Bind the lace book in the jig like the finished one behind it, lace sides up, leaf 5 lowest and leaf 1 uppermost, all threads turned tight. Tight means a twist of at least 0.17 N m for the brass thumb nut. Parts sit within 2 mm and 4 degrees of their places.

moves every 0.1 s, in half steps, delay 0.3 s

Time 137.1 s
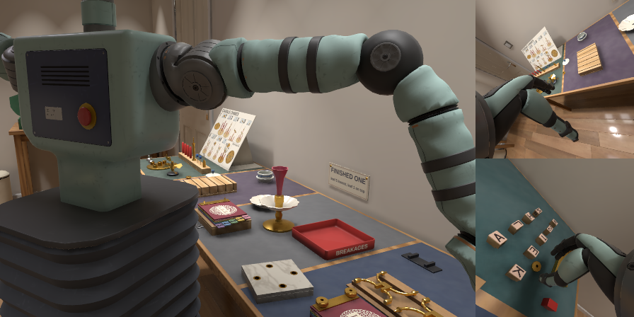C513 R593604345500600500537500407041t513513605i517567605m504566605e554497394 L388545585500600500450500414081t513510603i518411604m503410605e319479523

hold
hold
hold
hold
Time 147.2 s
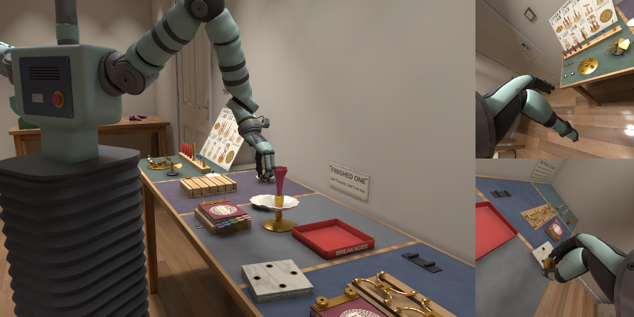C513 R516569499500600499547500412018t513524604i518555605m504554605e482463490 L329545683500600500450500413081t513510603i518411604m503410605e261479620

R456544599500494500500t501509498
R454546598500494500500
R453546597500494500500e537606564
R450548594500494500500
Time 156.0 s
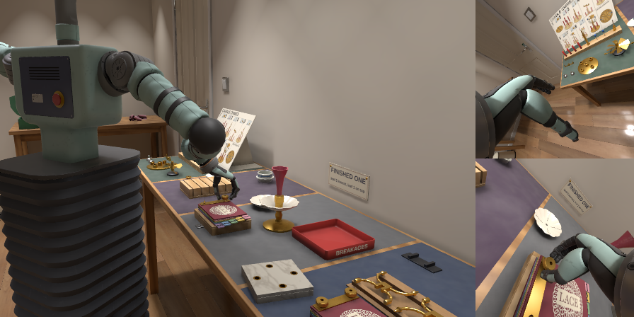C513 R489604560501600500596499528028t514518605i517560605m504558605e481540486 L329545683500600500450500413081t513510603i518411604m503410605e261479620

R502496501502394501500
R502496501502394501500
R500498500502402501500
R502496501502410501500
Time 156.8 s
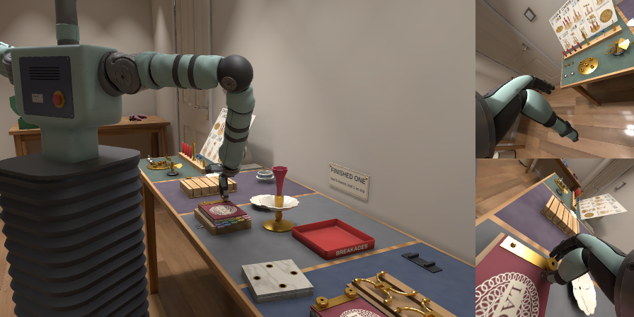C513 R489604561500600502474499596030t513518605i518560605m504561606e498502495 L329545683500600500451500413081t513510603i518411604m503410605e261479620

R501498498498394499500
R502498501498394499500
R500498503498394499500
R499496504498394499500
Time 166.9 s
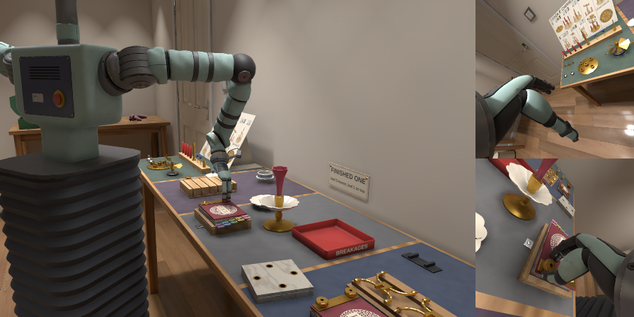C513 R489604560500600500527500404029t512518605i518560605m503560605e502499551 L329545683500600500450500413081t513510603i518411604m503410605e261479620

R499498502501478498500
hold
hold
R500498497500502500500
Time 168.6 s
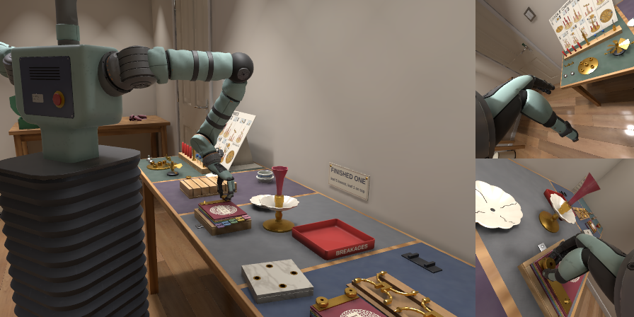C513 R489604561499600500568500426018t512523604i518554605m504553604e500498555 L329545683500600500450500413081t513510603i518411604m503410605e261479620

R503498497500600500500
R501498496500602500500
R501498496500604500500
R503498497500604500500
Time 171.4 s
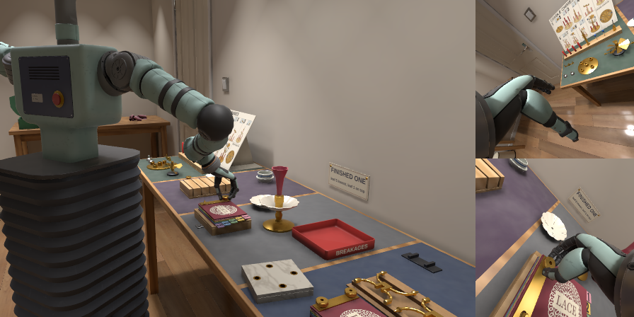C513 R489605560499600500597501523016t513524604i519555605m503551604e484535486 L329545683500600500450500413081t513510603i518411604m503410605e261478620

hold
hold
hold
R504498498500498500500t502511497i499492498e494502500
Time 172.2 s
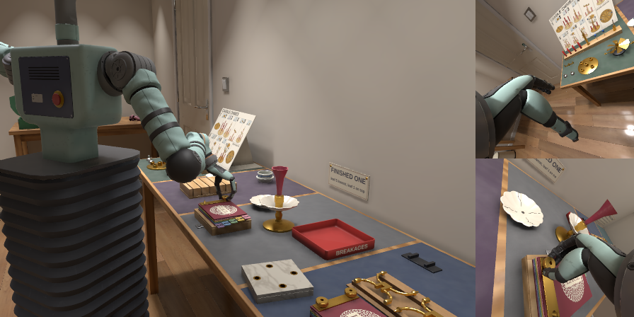C513 R489604560500600500594500465017t512524604i519555605m504552605e464561494 L329545683500600500450500413081t513510603i518411604m503410605e261479620

R501498498500456500500t500498500i500503500m500503500
R503498500500430500500t500496499i500505500m500506500
R501498498502406501500t501496499i499503500
R500498497502394501500t501498500e584352470
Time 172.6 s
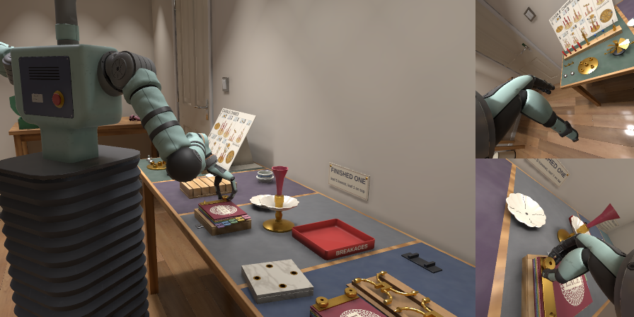C513 R489604560500600500597500475021t512521605i519557605m503553605e466558492 L329545683500600500450500413081t513510603i518411604m503410605e261479620

R498498499502392501500m500502500
R500496500500392503500t500501500
R500496500500392503500t500501500
R500496500502392501500
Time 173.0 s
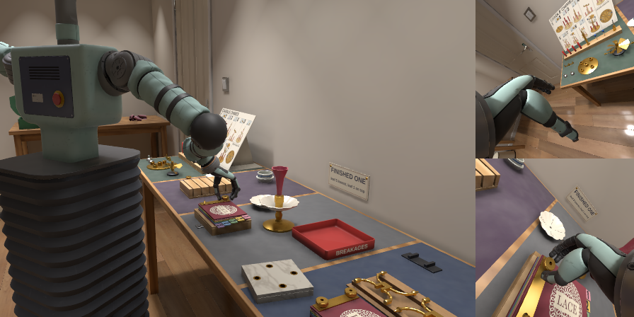C513 R489605560501600500592499539029t513518604i518560605m503559605e484533484 L329545683500600500450500413081t513510603i518411604m503410605e261479620

R498498499502394501500
R498498499500404503500
R502496501502414501500
R503494503502412501500e532464570 Le500498500
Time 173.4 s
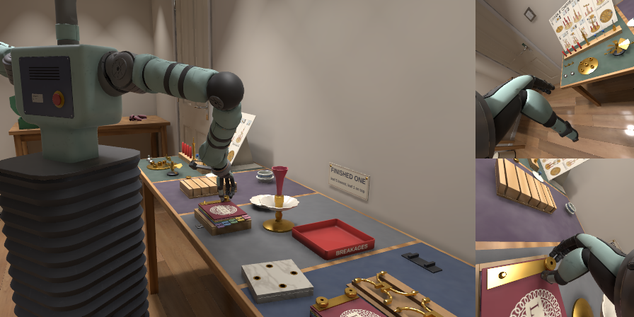C513 R489605561501600500535500594029t513518604i518560605m503560605e493510487 L329545683500600500450500413081t513510603i518411604m503410605e261479620

R501494498500404500500
R501498493497396500500
R500498497497392500500
R500498497497392500500
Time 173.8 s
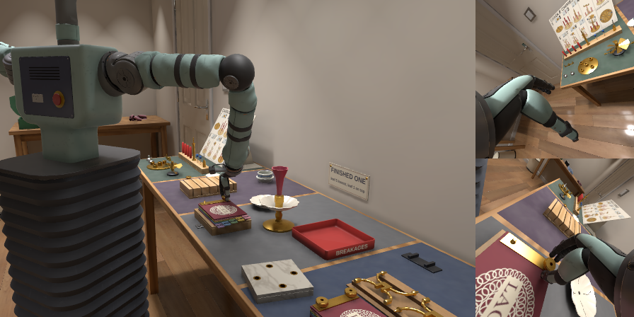C513 R489605561500600502466498594029t513518604i518560605m503560605e499501499 L330545683500600500450500413081t513510603i518411604m503410605e261479620

R501498498497392500500
R500496500498394499500
R499496502498394499500
R499498502498392499500e505504579
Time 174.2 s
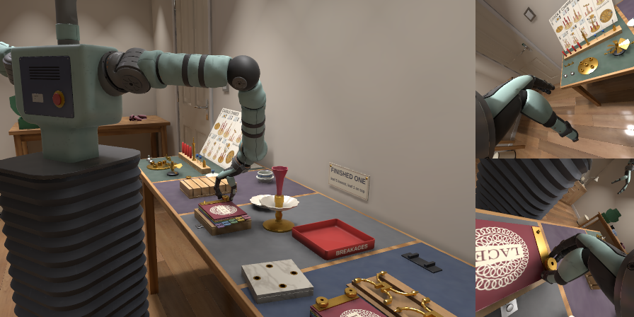C513 R489605560500600501409499541029t513518604i518560605m503560605e503502512 L330545683500600500450500413081t513510603i518411604m503410605e261478620

R499498502500392500500
R499496502500392500500
R498496499498392499500
R497498500498394499500
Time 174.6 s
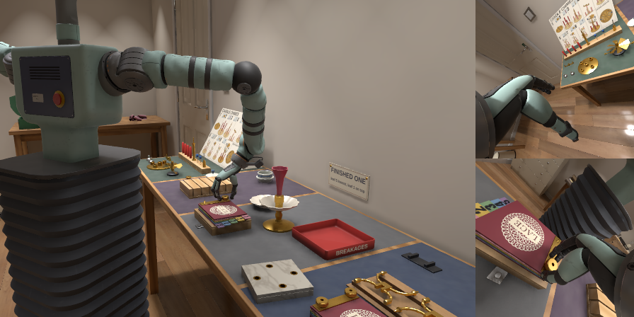C513 R489605560500600500407500462029t513518604i518560605m503560605e505505527 L330545683500600500450500413081t513510603i518411604m503410605e262478620

R499498502498394499500
R500496500501392498500
R498498499501392498500e490480555
R497498500500392500500
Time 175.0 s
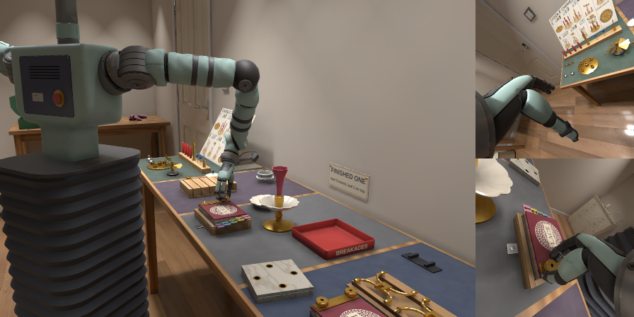C513 R489605560499600500464500407029t513518604i518560605m503560605e504504540 L330545683500600500450500413081t513510603i518411604m503410605e262478620

R500498500498394499500
R498496499500416500500
R498498499500458500500
hold
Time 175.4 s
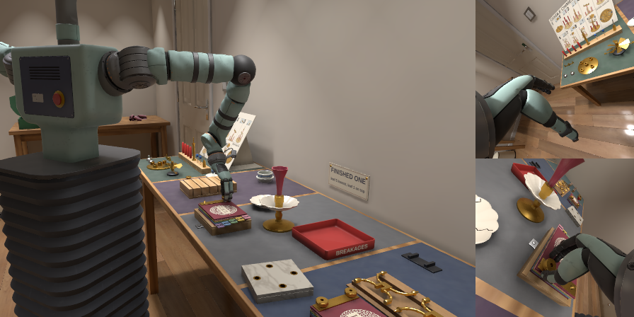C513 R489605560499600500544501410029t513518604i518560605m503560605e502500551 L329545683500600500451500413081t513510603i518411604m503410605e261479620

hold
hold
hold
hold
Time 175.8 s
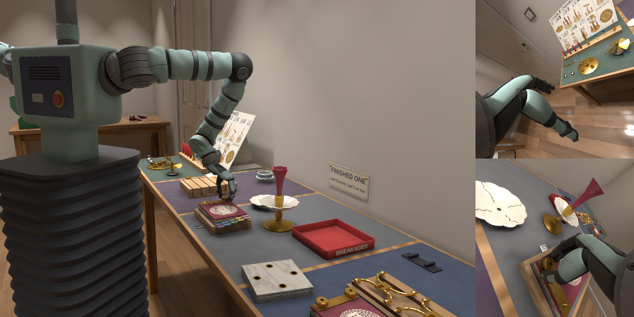C513 R489605561500600500575500434029t513518604i518560605m503560605e500498556 L329545683500600500450500413081t513510603i518411604m503410605e261479620

R498498496
hold
hold
hold
R500496500501498498500t500505500i500495500m500496501
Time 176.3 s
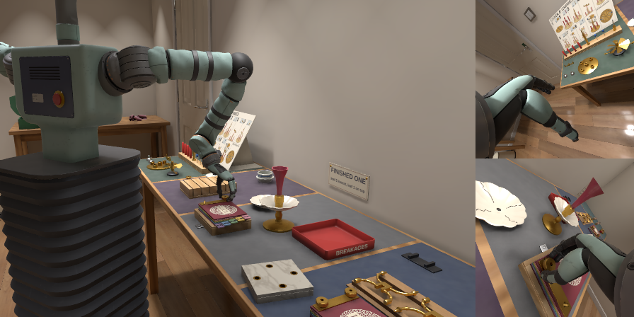C513 R489605560500600500574500433029t513518604i518560605m503560605e500498556 L329545683500600500450500413081t513510603i518411604m503410605e261479620

R502496501
R502496501500502500500t500505500i500494500m500495500
R500498500500504500500t500501500i500499500m500499500
R500498497500506500500t501506499i500497499m500499499
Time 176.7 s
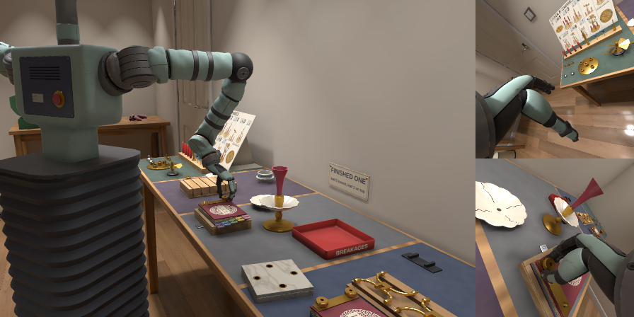C513 R489604561500600500575500434026t513520605i518558606m503558605e500498556 L329545683500600500450500413081t513510603i518411604m503410605e261479620

R500498497502508501500t501513496i499493497m500497498
R500498497502514501500t501510497i499494498m500498499
R500498497500524500500t501511497i499493498m500497499
R501498496500546500500t502512497i500491498m500497499
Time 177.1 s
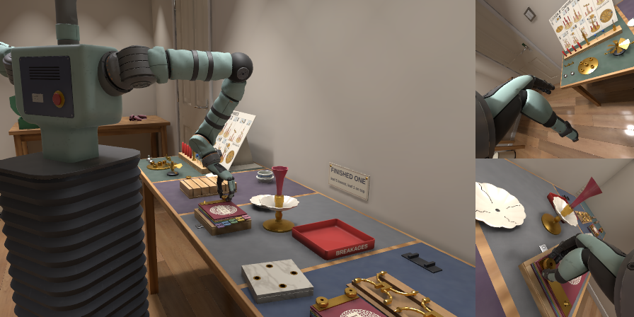C513 R489604561500600500573500431021t512522605i518555605m503555605e500498556 L329545683500600500450500413081t513510603i518411604m503410605e261479620

R501496496500568500500t503513497
R501496498500586500500t503514496m500497499
R501498498500598500500t503516495i499490497m500496499
R500498497502602501500t504518495i499489497
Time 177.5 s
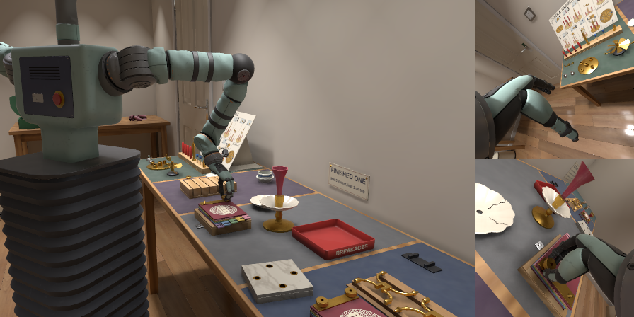C513 R489604561500600500551500414018t511523604i518554605m503554604e501499553 L329545683500600500450500413081t513510603i518411604m503410605e261479620

R500498497502602501500t504518494i499488496
R500498497500602500500m501495498
R500498497500602500500
R500498497502602501500
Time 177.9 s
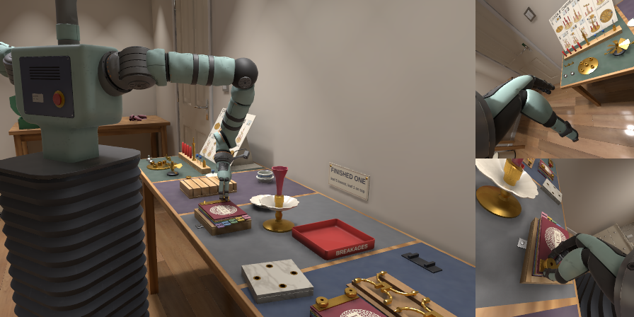C513 R489604561500600500480500402018t511524604i518554605m503553604e503502545 L330545683500600500450500413081t513510603i518411604m503410605e261479620

R500498497502602501500e501502438
R501498498500602500500
R501498498501604498500
R500498497503604500500
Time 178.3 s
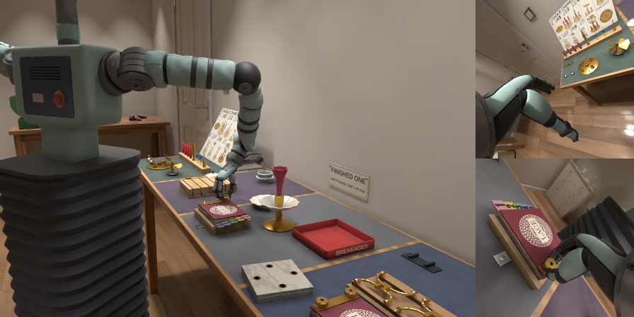C513 R489605561500600500417500444017t512524604i519554605m504553604e505505532 L330545683500600500450500413081t513510603i518411604m503410605e261479620

R500498497502602501500
R501498498502602501500
R501498498501602498500
R500498497501602498500
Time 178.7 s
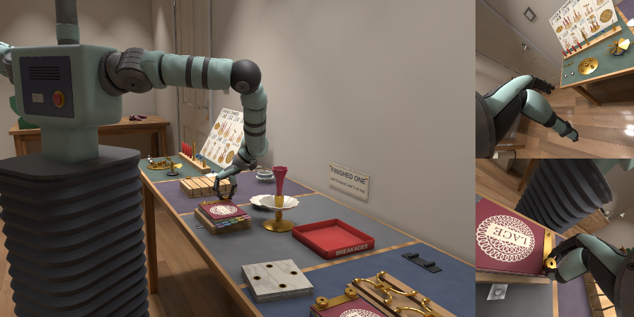C513 R489605561500600500402500519017t512524604i519555605m504554604e504504518 L330545683500600500450500413081t513510603i518411604m503410605e261479620

R500498500503602500500
R500498500502598501500
R498498499500592500500
R500498497498592499500
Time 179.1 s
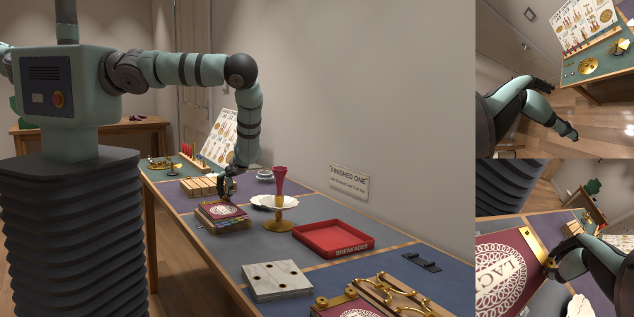C513 R489605561500600500444500583017t513524604i519555605m504553604e501501505 L329545683500600500450500413081t513510603i518411604m503410605e261479620

R501498498500598500500e472540447
R501498498503602500500
R500498500501602498500
R501498498500602500500
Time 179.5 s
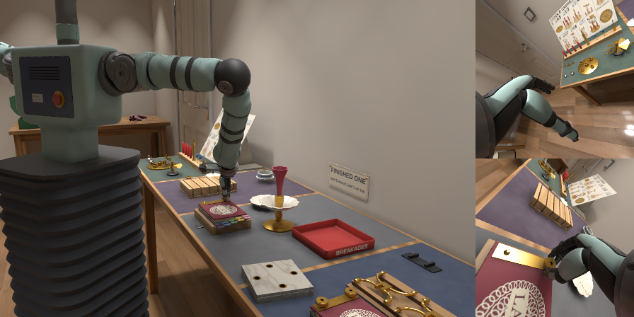C513 R489605561500600499513501599017t513525604i519555605m504553604e496504492 L329545683500600500451500413081t513510603i518411604m503410605e261479620

R503498500501602498500e467600495
R503498500500602497500
R503498500498602499500
R501498498498602499500
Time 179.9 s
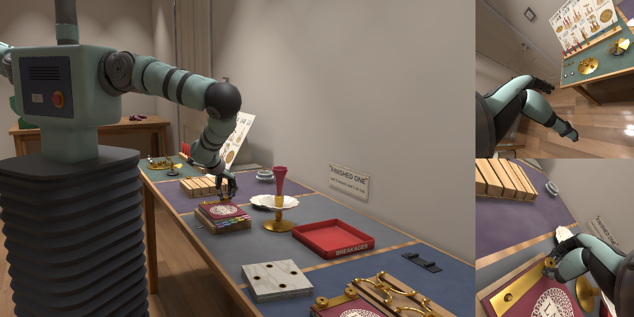C513 R489605561499600501579501561017t514524604i519555605m504553604e491518486 L329545683500600500450500413081t513510603i518411604m503410605e261479620

R503498500498600499500
R501498498498568499500
R500498497497528497500
R501498498
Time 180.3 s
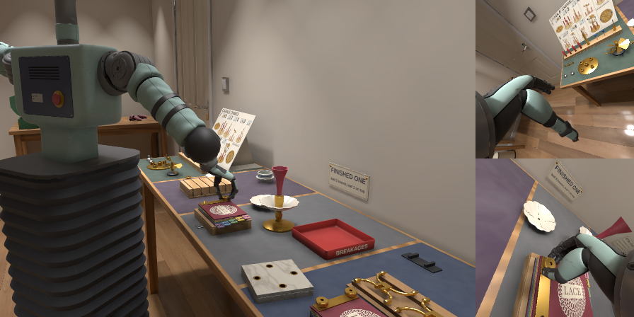C513 R489605561499600501599501487017t514524604i519554605m504553604e477546488 L329545683500600500450500413081t513510603i518411604m503410605e261478620

hold
Rt501516495i498489496m500497499
R501498498500498500500t500507499i499495499m500499500
R501498498500496500500t500499500i501500500m500501500e495502496
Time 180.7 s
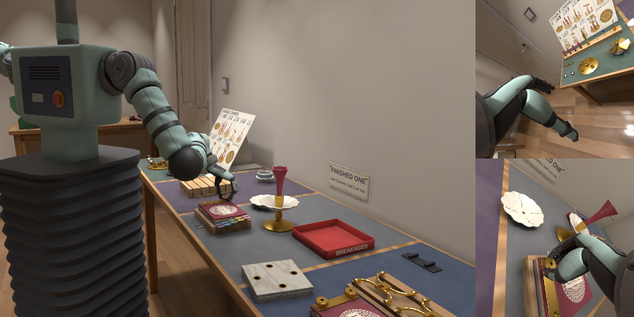C513 R489605561500600500594500465017t513523604i519554605m504553604e466560494 L329545683500600500450500413081t513510603i518411604m503410605e261478620

R501498498500494500500i501501500e492502493
R501498498500492500500t500499500i500502500m500502500e498498493
R501498498500480500500t500499500i500502500m500503500e520476483
R501498498500464500500t500497500i500503500m500504500
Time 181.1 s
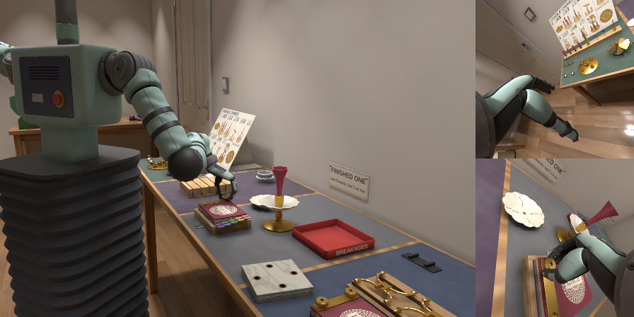C513 R489605561500600500594500467020t513522604i519555605m504553604e466560494 L329545683500600500450500413081t513510603i518411604m503410605e261478620

R501496498501438498500m500503500
R501498498503412500500i500502500
R501498498502398501500m500501500e586356469
R501496498499392502500i499501500m500502501
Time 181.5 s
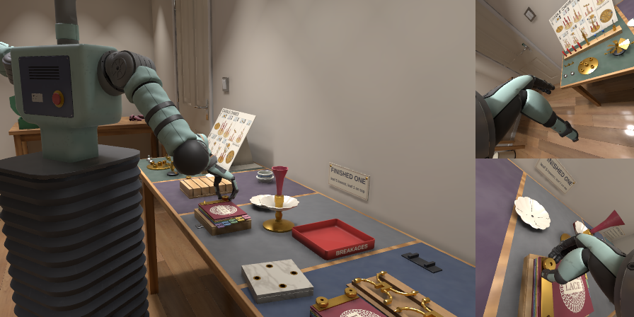C513 R489605561500600500599500488025t513520604i519557605m504557604e470555490 L329545683500600500450500413081t513510603i518411604m503410605e262478620

R500496500499392502500i499501500
R498496499502392501500i499501500
R498496499502392501500m500501500
R501496498499394502500
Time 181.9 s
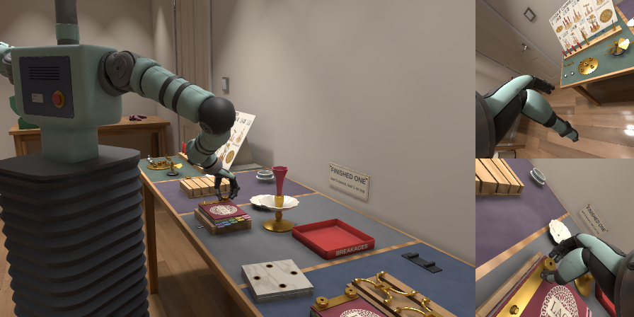C513 R489605561501600500579500561028t513518604i519559605m504559605e487527484 L329545683500600500450500413081t513510603i518411604m503410605e261479620

R500498500499400502500
R502496501502408501500
R503494503502410501500t499500500e532464567 Le502500501
R503494500502404501500
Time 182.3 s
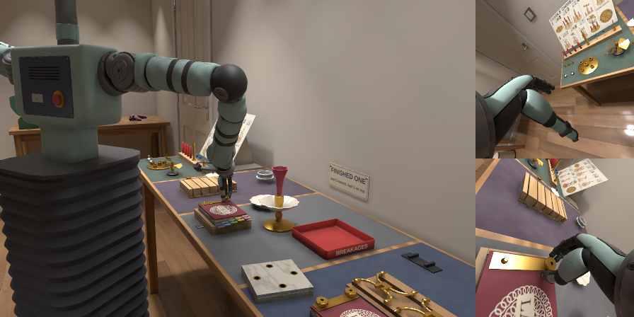C513 R489605561501600499511500599029t513518604i518560605m504560605e494508489 L329545683500600500451500413081t513510603i518411604m503410605e261479620

R501498493497398500500
R501498496497394500500
R501498498497392500500e519516567
R500498500498392499500
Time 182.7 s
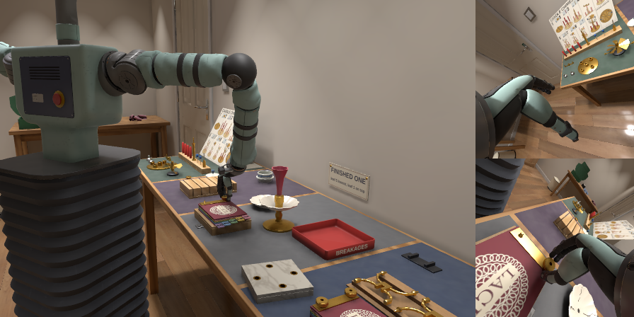C513 R489605561500600502443499582029t513518604i518560605m504560605e500501501 L330545683500600500450500413081t513510603i518411604m503410605e261479620

R502496501498394499500
R502496501498394499500
R499496502498392499500
R499496502498392499500
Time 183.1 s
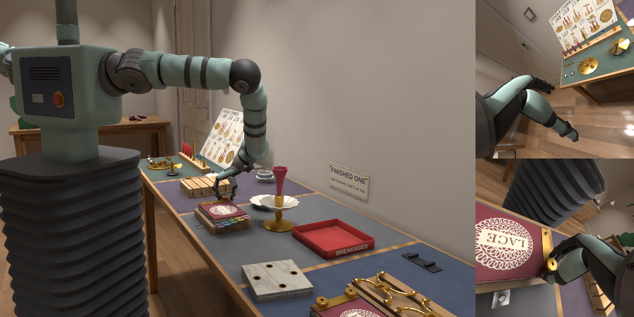C513 R489605561500600501401500515029t512518604i518560605m504560605e504504514 L330545683500600500451500413081t513510603i518411604m503410605e261479620

R500496500498392499500e500496577
R500498500498394499500
R499498502500394497500
R499498502501392498500
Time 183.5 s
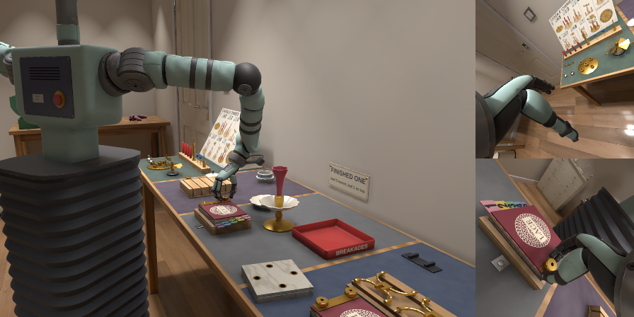C513 R489605561499600501421500438029t512518604i518560605m504560605e505506529 L330545683500600500450500413081t513510603i518411604m503410605e261479620

R499496502500392500500
R500496500498392499500
R498498499500394497500
R498498499501394498500
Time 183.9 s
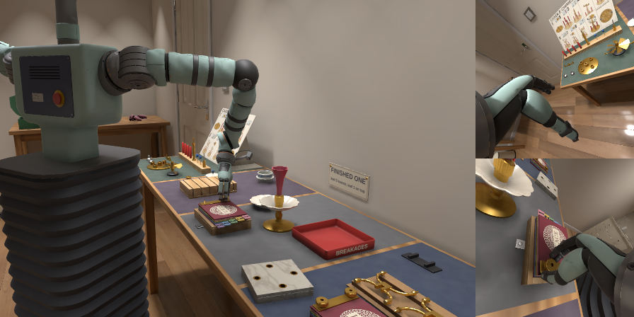C513 R489605561499600501491501400029t512518604i518560605m504560605e504504542 L330545683500600500450500413081t513510603i518411604m503410605e261478620

R498498499500408500500e489484540
R498496499500448500500
hold
R501498498
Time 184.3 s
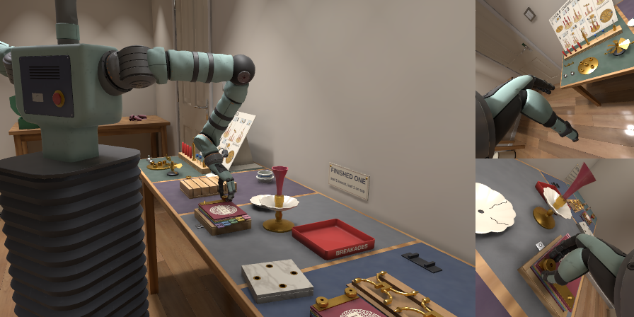C513 R489605561500600500566501424029t512518604i518560605m504560605e501500552 L329545683500600500450500413081t513510603i518411604m503410605e261478620

hold
hold
R498498499501502498500t500501500i500499500m500499500
R498498499500504497500t500505500i500495500m500495500
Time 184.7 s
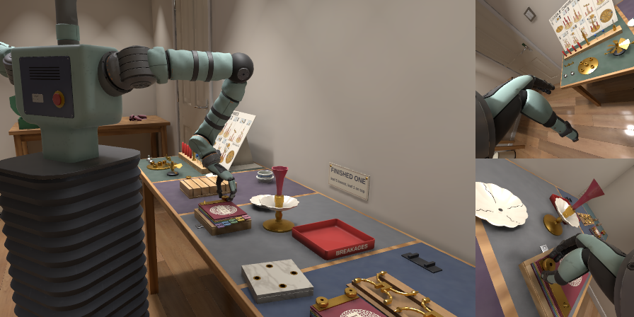C513 R489605561500600500576500435029t512518604i518560605m504560605e500498555 L329545683500600500451500413081t513510603i518411604m503410605e261479620

R498498499498504499500
R501498498500504500500t500505500i500495500m500495500
R500498497500506500500t500499500i500495500m500495500
R500498497500508500500t501506499i500496499m500499500
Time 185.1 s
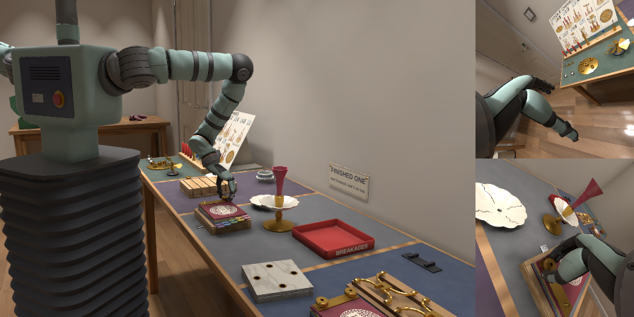C513 R489605561501600500574500433024t512520604i518557605m504558605e500499555 L329545683500600500450500413081t513510603i518411604m503410605e261479620

R500500497500514500500t502513496i499493497m500498498
R498500499500524500500t502519494i499490496m500497498
R500498497500546500500
R500496497502568501500t502517495i499489497m500495499
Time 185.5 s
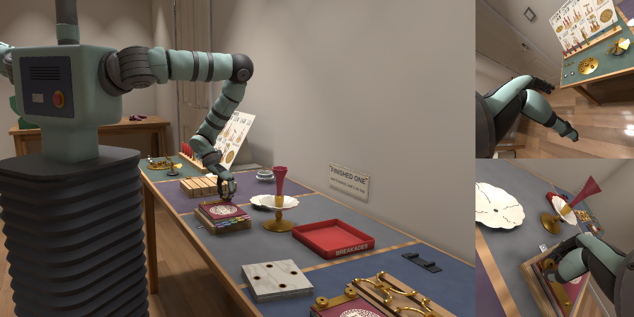C513 R489605561501600500571499429020t512522604i518554605m504554605e500499555 L329545683500600500450500413081t513510603i518411604m503410605e261479620

R500498497502588501500
R500498497500602500500m500495498
R500498497500606500500t503519494i500487496m500494498
R500498497503606500500
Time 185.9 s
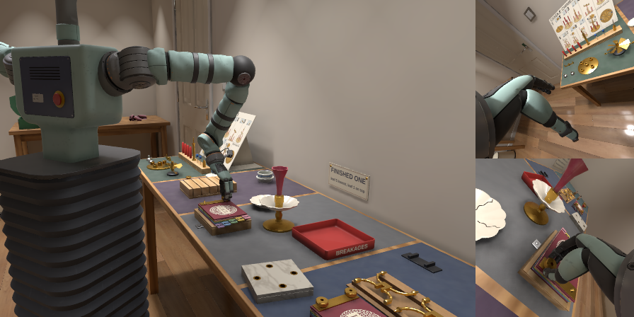C513 R489605561500600500536500407018t512524604i518554605m504554605e502501551 L329545683500600500450500413081t513510603i518411604m503410605e261479620

R501498498503606500500
R501498498502606501500
R501498498502606501500
R500498497503606500500
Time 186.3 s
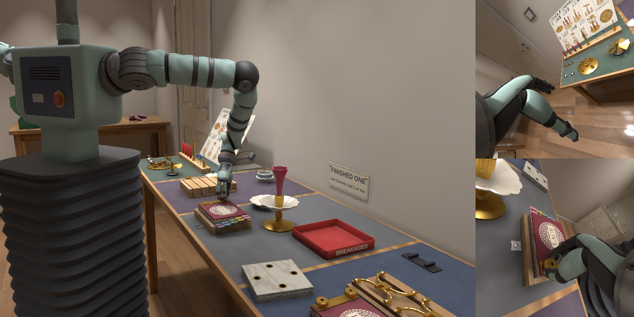C513 R489605561501600500457500410017t512524604i519554605m503554605e504504541 L330545683500600500450500413081t513510603i518411604m503410605e261479620

R498498499501606498500
R498498499500608500500e494488434
R500498497503608500500
R501498498503598500500
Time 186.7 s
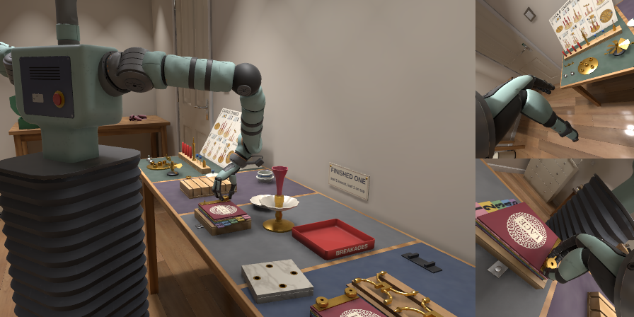C513 R489605561501600500405501470017t512524604i519554605m503554605e505506526 L330545683500600500450500413081t513510603i518411604m503410605e261479620

R501498498503560500500
R501498498501522498500
hold
hold
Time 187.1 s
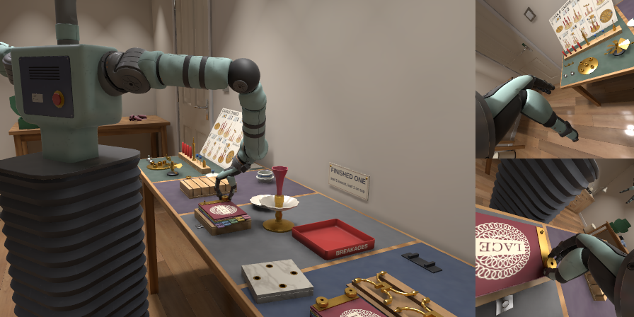C513 R489605561500600500410500543017t512525604i519554605m503554605e503504512 L329545683500600500450500413081t513510603i518411604m503410605e261479620

R500498500501516498500t505520493i498484494m501492497
R500500500501532498500t505523491i498482493m501491496
R501500498501538498500
R501498498501536498500t505524490m500491496
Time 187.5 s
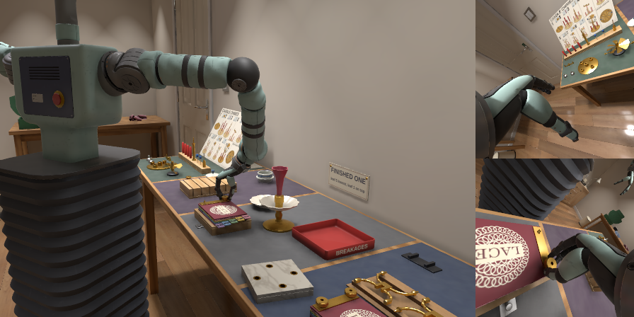C513 R489605561500600500413500549017t512525604i519555605m503554605e503503510 L329545683500600500450500413081t513510603i518411604m503410605e261479620

R501498498500524500500t505524490i497481492
hold
hold
R500498500501516498500t505523491i497482493
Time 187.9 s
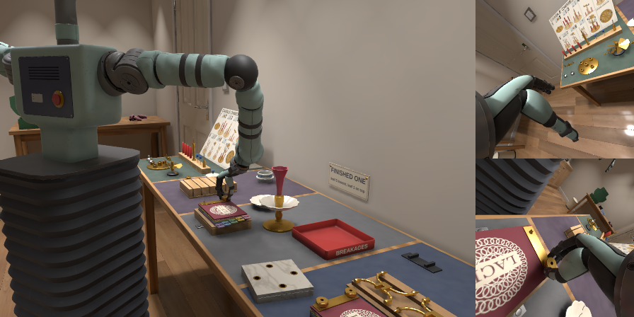C513 R489605561500600500430501571016t512526604i520554605m504554605e502502506 L329545683500600500450500413081t513510603i518411604m503410605e261479620

R500498500501532498500
R501500498501538498500
R501500498501538498500t504522491i499482493m501492497
R501498498501524498500
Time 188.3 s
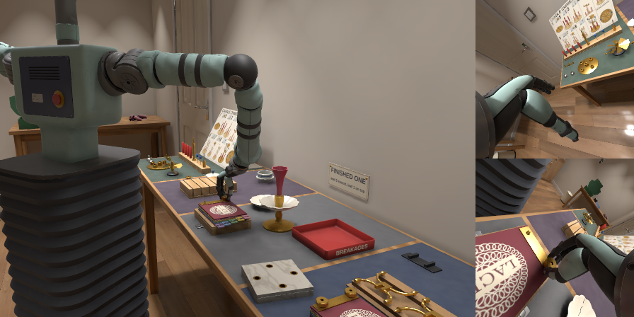C513 R489605561500600500438500578016t513525604i518555605m503554605e501501505 L329545683500600500450500413081t513510603i518411604m503410605e261479620

hold
hold
R502500501500516500500
R500498500500530500500
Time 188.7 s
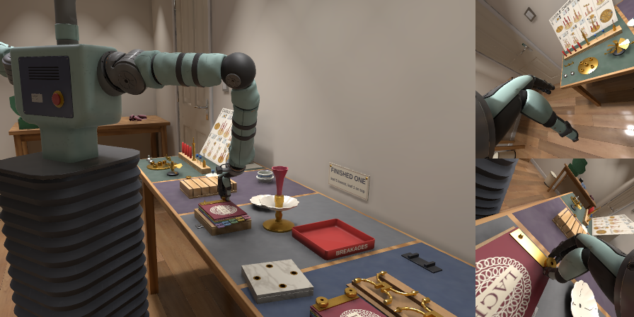C513 R489605561500600500456500590017t512525604i518555605m504554605e500501501 L329545683500600500450500413081t513510603i518411604m503410605e261479620

R501498498500522497500
R501500498500508497500
hold
R503498500
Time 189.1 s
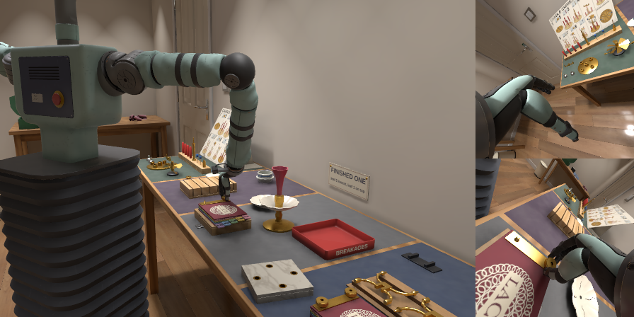C513 R489605561500600500469500595017t512525604i519554605m504554605e499501499 L329545683500600500450500413081t513510603i518411604m503410605e261479620

hold
R503498500500502500500
R503498500500516500500
R503498500501528498500
R501498498501522498500t506523491
